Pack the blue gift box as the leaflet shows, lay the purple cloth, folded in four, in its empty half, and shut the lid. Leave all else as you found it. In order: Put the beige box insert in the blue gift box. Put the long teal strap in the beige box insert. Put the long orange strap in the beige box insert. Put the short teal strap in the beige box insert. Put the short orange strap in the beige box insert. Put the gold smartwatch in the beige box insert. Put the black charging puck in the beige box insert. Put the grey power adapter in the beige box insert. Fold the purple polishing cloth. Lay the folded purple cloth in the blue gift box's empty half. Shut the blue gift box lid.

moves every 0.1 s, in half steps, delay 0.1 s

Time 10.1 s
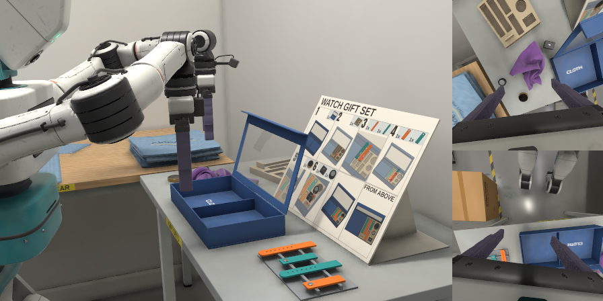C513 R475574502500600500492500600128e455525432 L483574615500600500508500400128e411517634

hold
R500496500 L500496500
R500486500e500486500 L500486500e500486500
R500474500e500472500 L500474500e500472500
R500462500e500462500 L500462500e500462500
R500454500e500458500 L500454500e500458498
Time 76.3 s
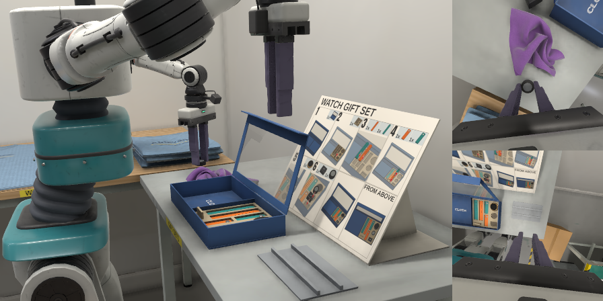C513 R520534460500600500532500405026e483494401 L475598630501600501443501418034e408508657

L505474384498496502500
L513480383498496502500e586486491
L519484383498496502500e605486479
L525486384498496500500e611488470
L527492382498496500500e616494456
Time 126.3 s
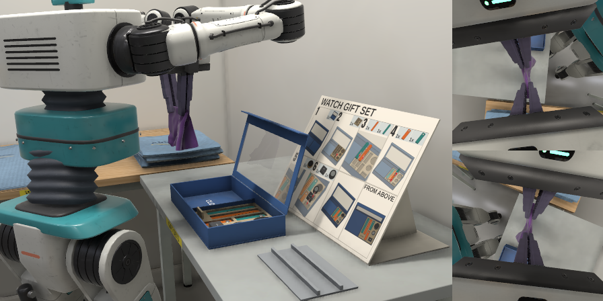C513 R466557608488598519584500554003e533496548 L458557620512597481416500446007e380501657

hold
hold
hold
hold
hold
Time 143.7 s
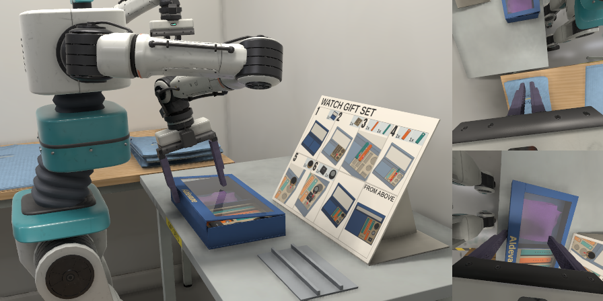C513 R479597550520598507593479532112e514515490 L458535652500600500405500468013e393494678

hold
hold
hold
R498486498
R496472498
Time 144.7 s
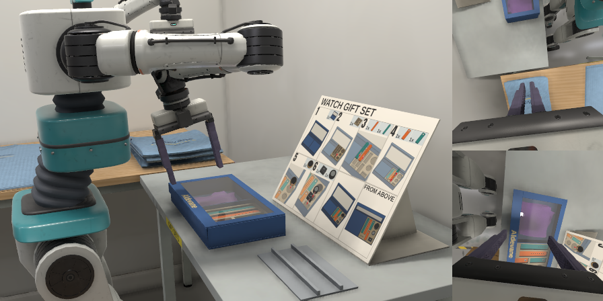C513 R478583551520598507592479532112e514508491 L458535652500600500405500468013e393494678

R502434512
R503448508e498464502
R503462506e496470503
R501480504
R500494502
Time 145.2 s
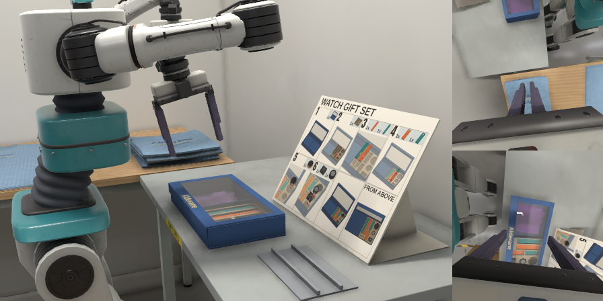C513 R478568554520598507593479532112e514498492 L458535652500600500405500468013e393494678

hold
hold
hold
hold
hold
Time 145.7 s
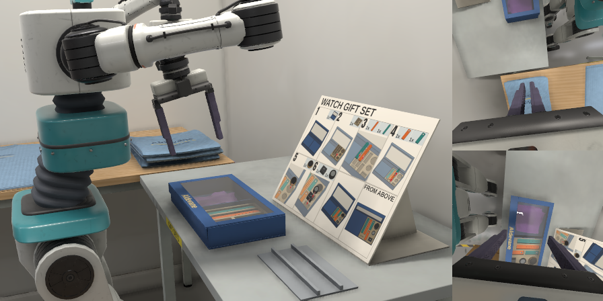C513 R478568554520598507592479532112e514497492 L458535652500600500405500468013e393495678

hold
hold
hold
hold
hold
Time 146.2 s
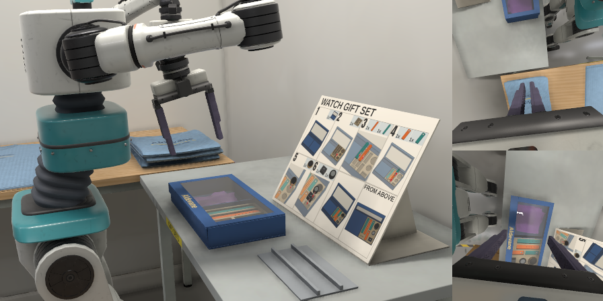C513 R478568554520598507592479532112e514497492 L458535652500600500405500468013e393495678

done
